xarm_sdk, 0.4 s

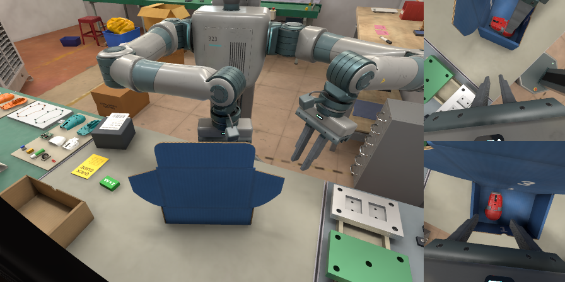R 618 76 109, 1 0 -100, 18 -98 0, 92. L 569 281 140, 3 -17 -98, -75 -65 9, 26. Base. Camera 1077 146 595, -76 -17 -63, -21 98 -1
right.set_servo_cartesian([618.5, 75.7, 109.1, 179.9, -0.4, 10.4])
right.set_gripper_position(608)
left.set_servo_cartesian([568.5, 280.9, 140.4, 174.7, -8.6, -48.1])
left.set_gripper_position(174)
base.move(0.0, 0.0, 0.0)

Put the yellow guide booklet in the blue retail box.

right.set_servo_cartesian([601.3, -31.4, 120.8, 180.3, -0.3, 6.2])
left.set_servo_cartesian([568.9, 280.1, 140.5, 174.7, -8.5, -48.1])
